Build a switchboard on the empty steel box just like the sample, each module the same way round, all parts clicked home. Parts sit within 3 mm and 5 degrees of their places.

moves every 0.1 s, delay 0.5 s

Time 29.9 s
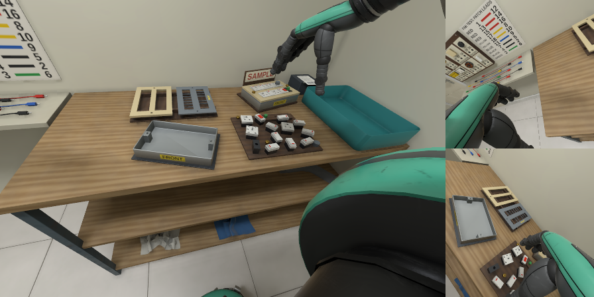C544 R540533341500600500443500582096t515488623i521606624m504606625r487607622l472604602e606541288 L381537300500600500557500418096t515512623i521394624m504394625r487393622l472396602e380531204 E465537

R490504501498500503500e495506506
R488505501498500502500e494505507
R486505501499500502500e493505508
R485504501499500503500e493507508
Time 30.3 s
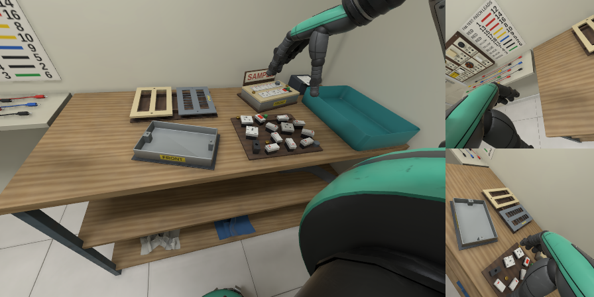C544 R538534342498600499443500582096t515488623i521606624m504606625r487607622l472604602e605543289 L381537300500600500557500418096t515512623i521394624m504394625r487393622l472396602e380531204 E465537

R484505501498499503500e493508509
R483504502498499503500e491506510
R481504502499499502500e490505511
R480502500499499502500e490504511
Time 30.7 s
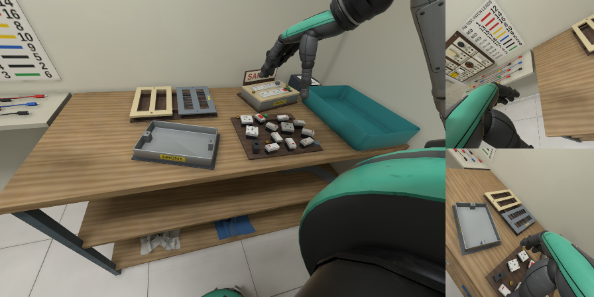C544 R533537344494600495443500582096t515488623i521606624m504606625r487607622l472604602e603545292 L381537301500600500557500418096t515512623i521394624m504394625r487393622l472396602e380531204 E465537

R480502499499499501500e489504512
R479501500500498501500e490503511
R479501500e488502512
R480501500500499500500e488502512
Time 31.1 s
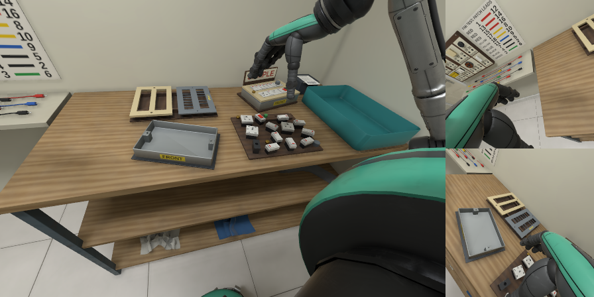C544 R526538345490599493442500581096t515488623i521606624m504606625r487607622l472604602e599547297 L381537300499600500557500418096t515512623i521394624m504394625r487393622l472396602e381531204 E465537

R480500499500499499500e488500512
R480499499501499499500e487499512
R480498498502499499500e488499511
R481498499502500499500e489497510
